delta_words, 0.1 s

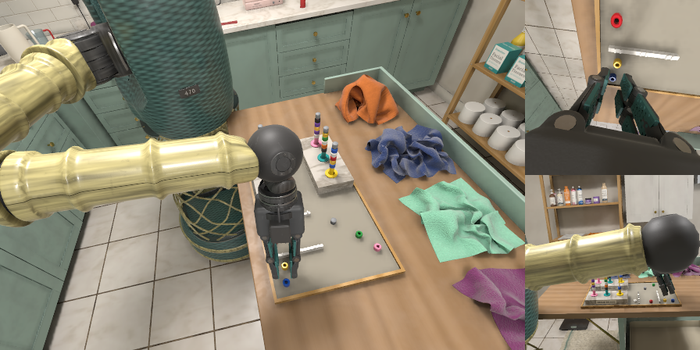R -13 494 208, 0 94 -34, 100 0 0, 21. Camera 1383, -8 75 66, 99 11 0

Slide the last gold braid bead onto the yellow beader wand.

R down 4 tipaway 0
